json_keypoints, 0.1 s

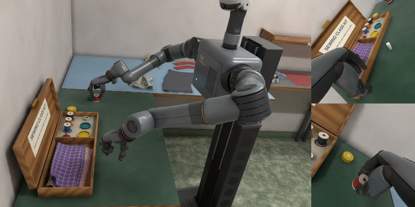R 563 -378 887, 10 -5 -99, 91 -39 11, 21, tips 16 26 124, 25 63 126, 6 64 124, -14 42 56. L 553 184 937, 1 1 -100, -65 76 0, 40, tips 17 -19 124, 26 -75 125, 6 -75 125, -13 -40 67. Camera 715 984 1625, -31 -82 -48, -95 29 12
{"right": {"points": [551.4, -371.7, 1006.7, 544.2, -370.1, 885.2, 581.5, -386.2, 889.6], "thumb": [16.3, 26.1, 123.8], "index": [24.9, 63.1, 125.6], "middle": [5.6, 63.8, 124.4], "ring": [-13.5, 42.3, 56.3]}, "left": {"points": [551.9, 182.9, 1057.4, 533.3, 206.5, 937.4, 572.2, 160.8, 937.4], "thumb": [17.1, -18.7, 124.0], "index": [26.1, -75.1, 124.8], "middle": [5.6, -75.2, 124.8], "ring": [-13.1, -40.3, 66.6]}}

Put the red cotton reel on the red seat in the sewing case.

{"right": {"points": [560.9, -348.2, 1017.0, 560.3, -349.4, 896.3, 584.7, -359.2, 899.2], "thumb": [17.7, 37.7, 121.4], "index": [24.0, 55.3, 123.5], "middle": [5.6, 60.1, 123.1], "ring": [-13.4, 42.4, 56.2]}, "left": {"points": [552.0, 183.1, 1057.3, 533.5, 206.7, 937.3, 572.3, 161.0, 937.3], "thumb": [17.2, -18.4, 124.0], "index": [26.0, -74.8, 125.1], "middle": [5.6, -75.4, 124.9], "ring": [-13.2, -40.5, 67.2]}}
